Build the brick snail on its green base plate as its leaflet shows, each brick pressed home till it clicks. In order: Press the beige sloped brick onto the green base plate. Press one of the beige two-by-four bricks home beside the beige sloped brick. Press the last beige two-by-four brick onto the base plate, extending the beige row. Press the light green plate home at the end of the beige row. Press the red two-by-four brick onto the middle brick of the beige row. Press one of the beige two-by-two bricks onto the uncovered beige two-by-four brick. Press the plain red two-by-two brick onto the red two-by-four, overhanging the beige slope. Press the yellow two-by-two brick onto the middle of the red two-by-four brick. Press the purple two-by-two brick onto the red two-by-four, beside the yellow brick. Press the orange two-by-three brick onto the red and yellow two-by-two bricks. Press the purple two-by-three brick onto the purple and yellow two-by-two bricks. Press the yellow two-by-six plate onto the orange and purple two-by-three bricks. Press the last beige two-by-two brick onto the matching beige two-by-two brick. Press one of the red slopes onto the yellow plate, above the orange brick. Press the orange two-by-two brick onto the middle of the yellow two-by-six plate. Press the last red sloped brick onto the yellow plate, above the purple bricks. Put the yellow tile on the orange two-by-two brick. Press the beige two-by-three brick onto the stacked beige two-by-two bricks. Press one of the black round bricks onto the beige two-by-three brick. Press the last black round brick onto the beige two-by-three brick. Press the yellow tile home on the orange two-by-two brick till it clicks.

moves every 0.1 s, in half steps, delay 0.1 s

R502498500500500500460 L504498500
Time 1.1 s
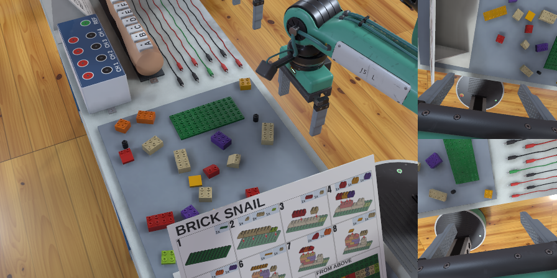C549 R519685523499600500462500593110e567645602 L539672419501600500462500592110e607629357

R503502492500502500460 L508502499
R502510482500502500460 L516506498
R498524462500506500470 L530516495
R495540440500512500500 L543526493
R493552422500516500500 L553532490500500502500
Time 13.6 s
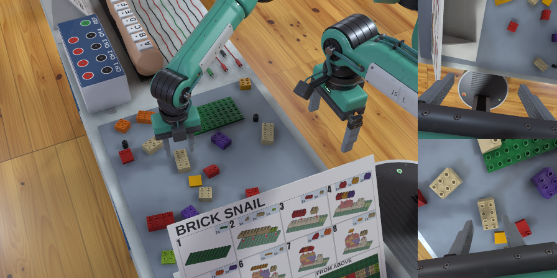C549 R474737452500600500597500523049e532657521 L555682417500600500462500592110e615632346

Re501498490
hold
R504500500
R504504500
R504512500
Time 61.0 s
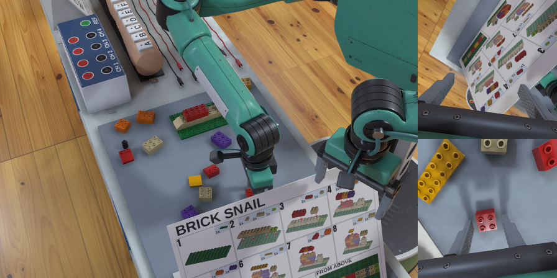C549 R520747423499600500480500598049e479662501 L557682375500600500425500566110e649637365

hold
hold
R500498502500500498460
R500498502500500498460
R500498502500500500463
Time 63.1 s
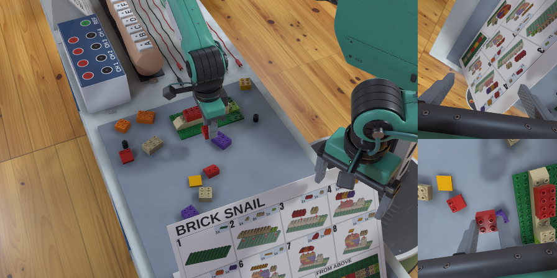C549 R490730467500600499466501594031e473657560 L557682376500600500425500566110e649636364

R443506583500494500500e520516592
R450508574500496500500
R468510552502496502500
R481510530
R493506513
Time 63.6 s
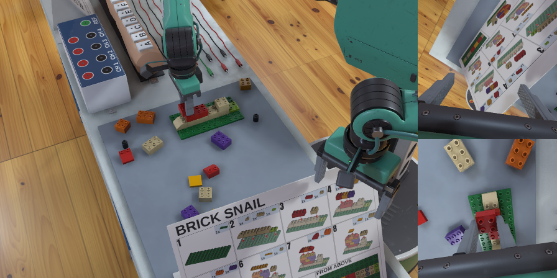C549 R477732486500600500461500592031e477661578 L557682376500600500425500566110e649637365

hold
hold
hold
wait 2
R504498498
hold
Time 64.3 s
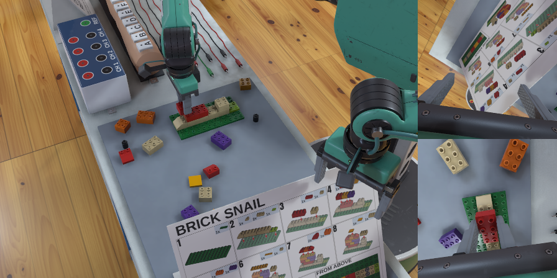C549 R477733486500600500462500592031e478661578 L557682376500600500425500566110e649637365

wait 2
R504500500
R504502498
R504504500
R502506500
R502506500
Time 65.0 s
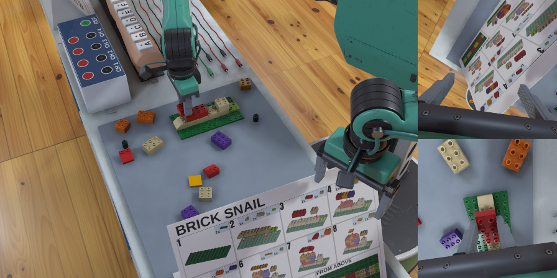C549 R477734486500600500462500592031e477661578 L557682376500600500425500566110e649637365

R502506500
R502506502
R502508502
R502512502
R502514502
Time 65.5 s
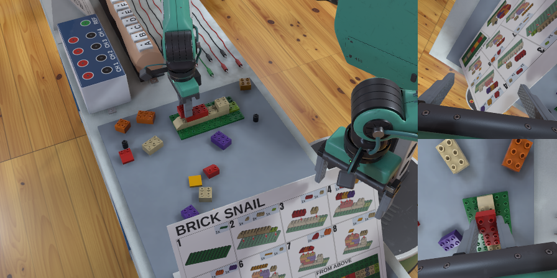C549 R477735486499600500461499592031e477662577 L557682376500600500425500566110e649637365

hold
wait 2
R502510502
R502504502
R502498502
R502494502
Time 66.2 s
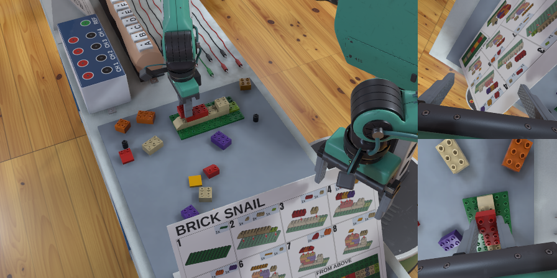C549 R477735486500600500462500592031e477662577 L557683376500600500425500566110e649637365

hold
hold
R502500500
R502504500
R502508500
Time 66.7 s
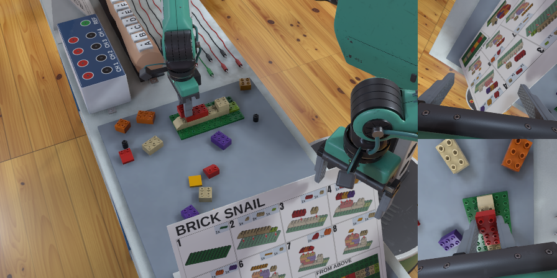C549 R477735486500600500461500592031e477662577 L557682376500600500425500566110e649637365

R502508502
R502508502
R502508502
hold
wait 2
R502502500 L502488502
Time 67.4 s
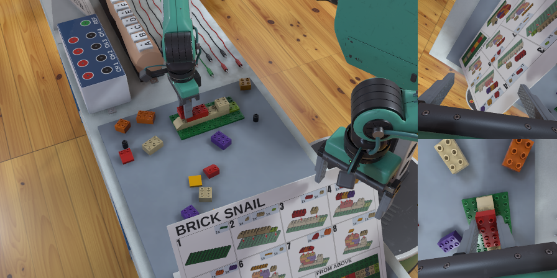C549 R477736486500600500461500592031e477662577 L557682376500600500425500566110e649637365

R502498500500500502518 L502474502
R502496500 L502456502
R502494500 L502446500
R502484502 L502452500
R502470502 L504468502
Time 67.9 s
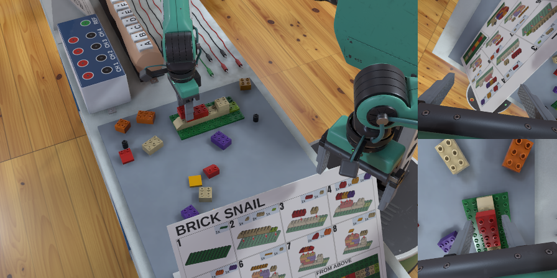C549 R477735486499600500461500592049e477662578 L556673376500600500425500566110e648633366

R502446500 L504484502
R502424498e502478502
R504416500500500498500e502476502
R502418500e502480502
R502440500e502482496
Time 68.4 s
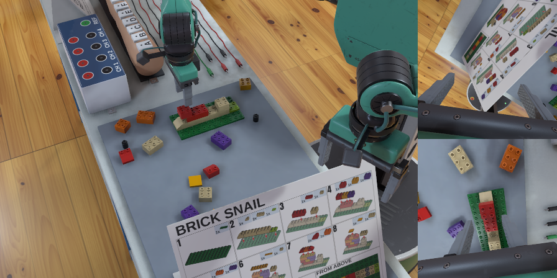C549 R477716486500600499461501592049e478657580 L557670376500600500425500566110e648632366

R502462500e499490494
R502480500
hold
hold
hold
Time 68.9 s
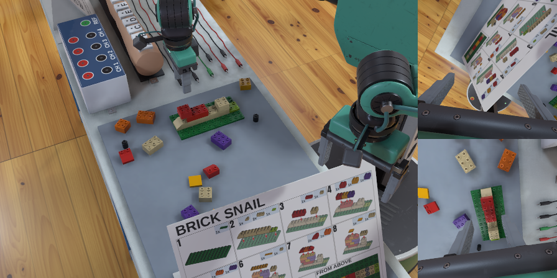C549 R477711486500600500461500592049e479656579 L557670376500600500425500566110e648632366

hold
hold
L504498500
hold
L504498500
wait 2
B500500499
B498501490
B494504473
B490506456
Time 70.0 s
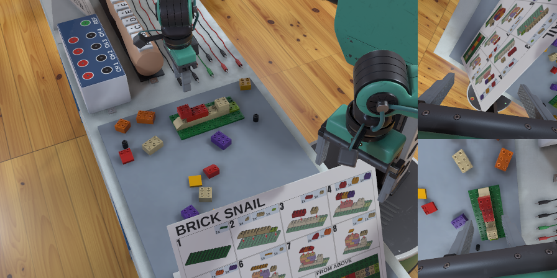C549 R477711492500600500465500594049e482656585 L553670378500600500428500569110e644632366

B487507445
B487507444
B488506450
B492505463
B496503481
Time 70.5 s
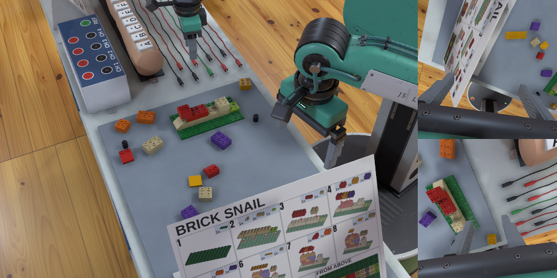C549 R483711524500600499484501599049e505656613 L536670398500600500442500582110e623632368

hold
hold
R502498502
hold
hold
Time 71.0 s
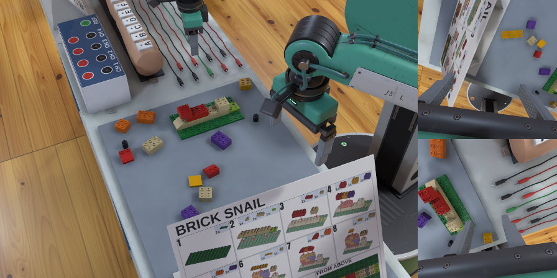C549 R483711524500600500484500599049e507656615 L535670398500600500443500582110e622632368

hold
hold
R512504499
R524512499
R542524501500502500500
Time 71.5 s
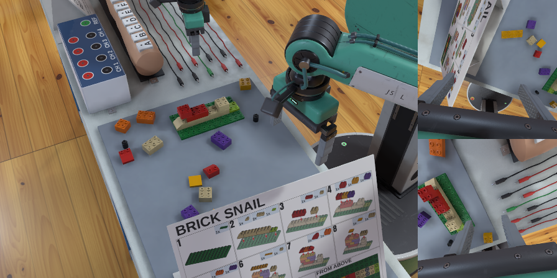C549 R486713524500600500484500599049e507656615 L535670398500600500443500582110e622632368

R559536501500504500500
R572548500500506500500
R582554499500506500500
R587556500500506500500
R584552499500506500500
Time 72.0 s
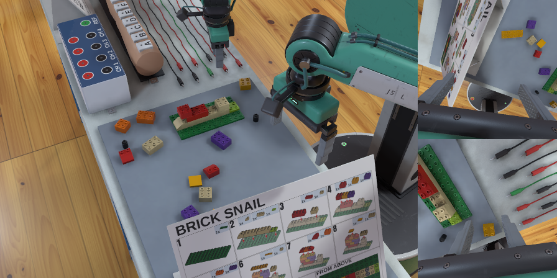C549 R507728523500600500490500599049e507661616 L536670398500600500443500582110e622632368

R576546499500506498500e490506487
R566542501e488502487
R546528499500502500500
R528516499
R514508500
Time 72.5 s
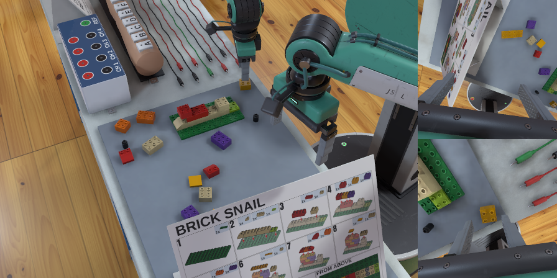C549 R519736523500600500492500600049e505662613 L536670398500600500443500582110e622632368

hold
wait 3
R502498502
hold
hold
hold
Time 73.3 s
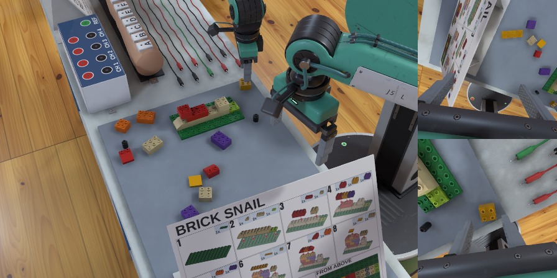C549 R520737523500600500492500600049e505662613 L535670398500600500443500582110e622632368

R502504500e502514502 Le496508504
R500510500e500518500
R500520502e498512498
R500528502500502500500e495506492
R500534502e493504495
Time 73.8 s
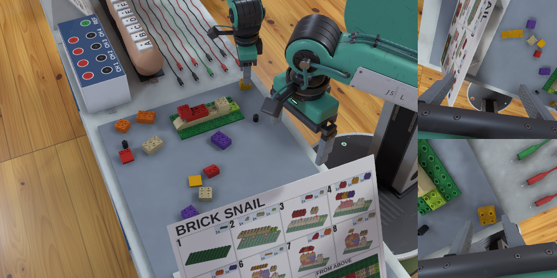C549 R519742524500600500493500600049e505665613 L535670398500600500443500582110e622633369

R502534502
R502524500
R502514500
hold
hold
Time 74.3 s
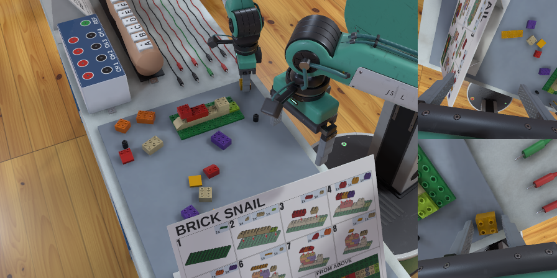C549 R519747524500600500493500600049e504667612 L535670398500600500443500582110e622632368

R502498500500500500460
R502498500500500500460
R502498500500500500461
hold
R502496500
R502486500
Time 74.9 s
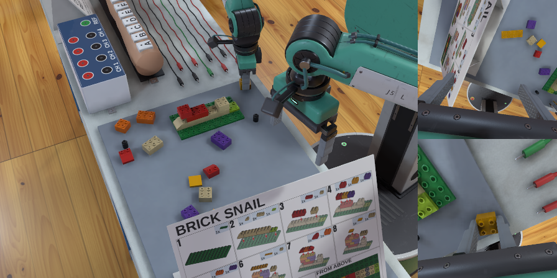C549 R519747524500600500493500600031e504667612 L535670398500600500443500582110e622632368

R500470498
R495446492500496500500
R488430483500490500500
R467436459500486502500
R444454436500484500500e465470442
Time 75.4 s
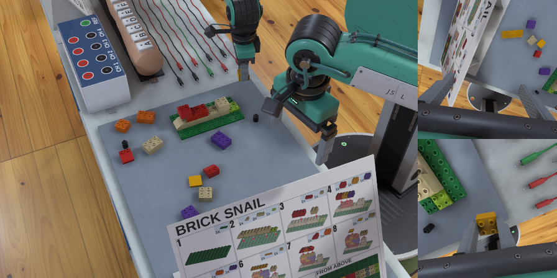C549 R515733519500600500487500599031e503662610 L536670398500600500443500582110e622632368

R429474425500482500500e462474430
R423488424500480500500e465478423
R421494426498478502500
R421494428498480502500
R426496436498484502500
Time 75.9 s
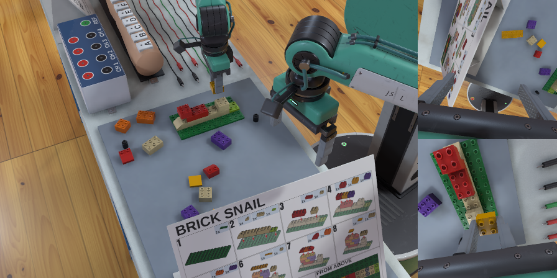C549 R492729497501600500467500594031e494657591 L535670398500600500443500582110e622633368

R435498443500486502500
R453500459500490502500
R473500475
R489498491e496496484
hold
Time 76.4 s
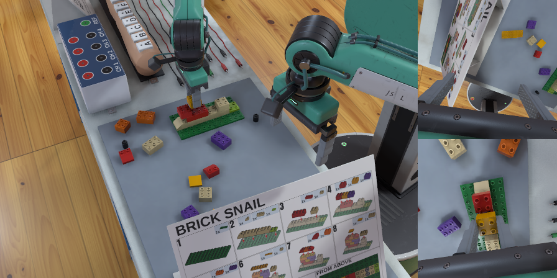C549 R483729489500600500461500592031e491657581 L535670398500600500443500582110e622632368

hold
hold
R502500500
hold
R504498500
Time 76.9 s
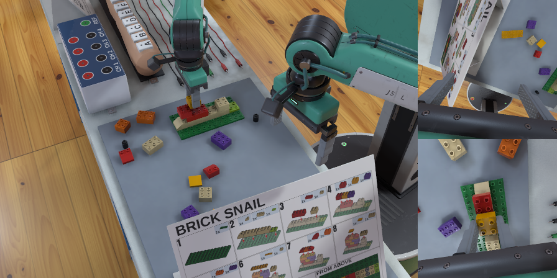C549 R483729489500600500462500592031e491657580 L536670398500600500443500582110e622632368

R508498499
R508502499
R504504500
R502508500
R502510500
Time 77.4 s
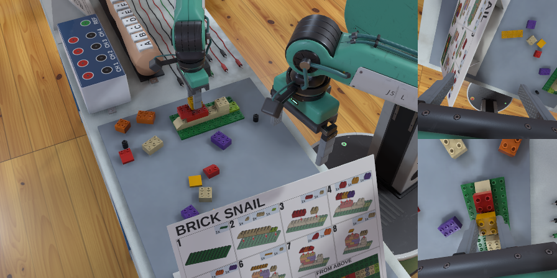C549 R483731489500600500462500592031e491657580 L536670398500600500443500582110e622632368

R502512500
R502512500
R502510502
R502508502
R502506502
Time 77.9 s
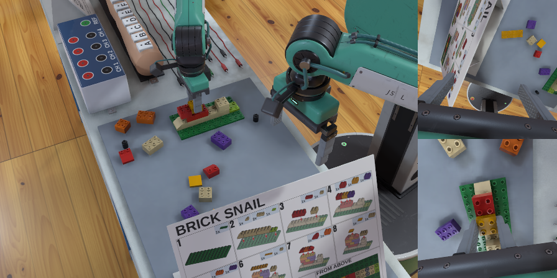C549 R483734489500600500462500592031e490659580 L535670398500600500443500582110e622632368

R502506500
R502508500
R502510500
R502514500
R502516500
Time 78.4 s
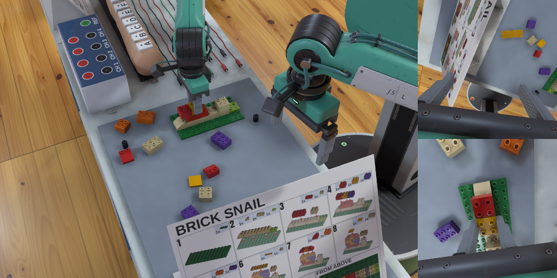C549 R483736489500600500462500592031e490660579 L536670398500600500443500582110e622632368

R502514500
hold
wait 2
R502506500
R502500500498500500518
R502498500
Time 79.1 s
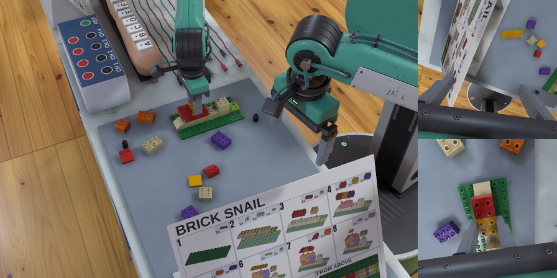C549 R483736489500600500462500592045e490660580 L535670398500600500443500582110e622633368

R502498500500500500500
hold
R504494502
R502484502
R502472496
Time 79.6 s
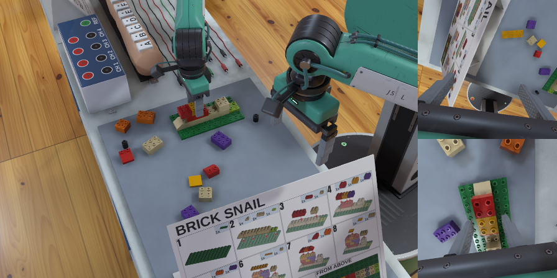C549 R483734489500600500462500592049e490659580 L536670398500600500443500582110e622632368

R500460478500498500500
R499456456500496500500e493480458
R498474426500494500500e490480425
R497496404500492500500
R498508392500490500500
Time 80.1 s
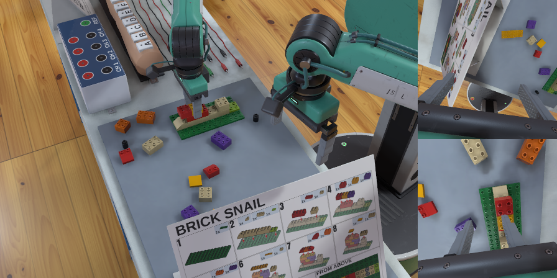C549 R482727473500600500457500590049e488655565 L536670398500600500443500582110e622632368

R496512392500488500500
R496514392498488502500
R496514392498488502500
R496516394500488500500
R496516392498488500500
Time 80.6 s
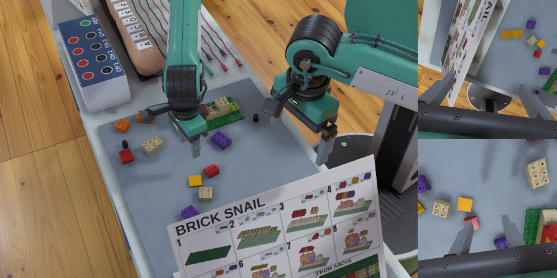C549 R480732440501600501447500585049e490660535 L536670398500600500443500582110e622632368

R496516392498490502500
R496516394498490502500
R497516402498492502500
R496516414498494502500
R497510438498496502500
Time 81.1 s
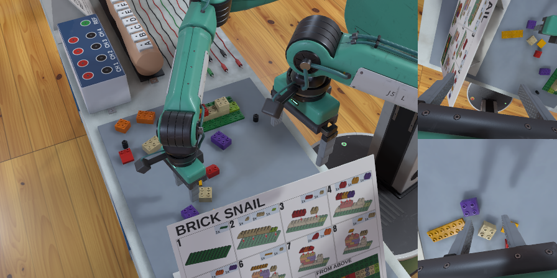C549 R479736413501600500440500580049e501667505 L536670398500600500443500582110e622632368

R498506464498496502500
R496500486
R498498498
hold
R502500504500500500500
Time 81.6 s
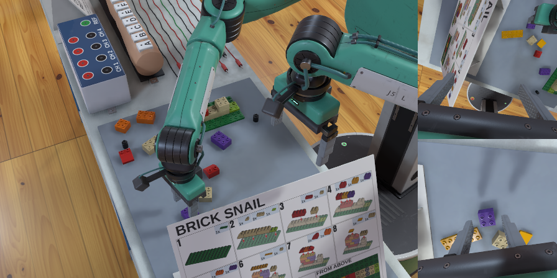C549 R479737410500600500439500579049e504669499 L536670398500600500443500582110e622632368

hold
R502502502
R502508502
R504518502
R504526502
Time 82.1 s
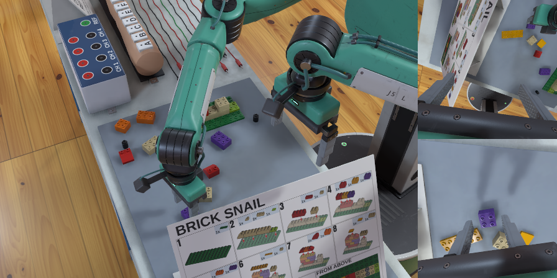C549 R479740410500600500439500579049e505670499 L536670398500600500443500582110e622632368

R504530502
R502528504
R502520504
R502512504
R500504502
